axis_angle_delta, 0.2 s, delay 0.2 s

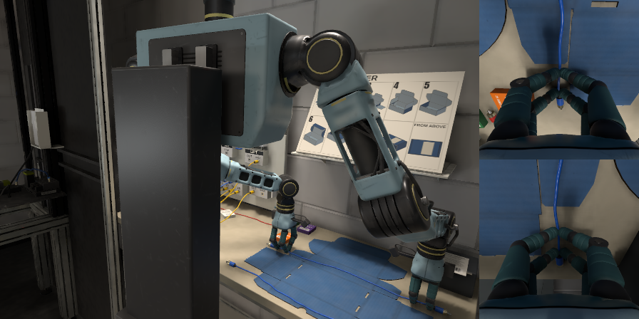R 338 -447 14, 1 0 -100, 99 -13 1, 0, tips 19 -8 129, 19 6 129, -19 8 129, -19 -8 129. L 391 -35 16, 0 0 -100, -99 15 0, 0, tips 18 7 129, 19 -6 128, -19 -7 129, -19 7 129. Base. Camera -488 -395 520, 83 51 -21, 53 -85 2

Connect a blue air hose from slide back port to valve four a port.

right position: -2.0 0.5 3.7; thumb: 0.0 0.3 -0.1; index: 0.0 -0.5 -0.2; middle: 0.0 -0.8 -0.3; ring: 0.0 0.7 -0.2
left position: -1.4 0.0 4.0; thumb: 0.0 -0.5 -0.2; index: 0.0 0.7 -0.3; middle: 0.0 1.0 -0.4; ring: 0.0 -1.0 -0.4
base: 0.0 0.0 0.0
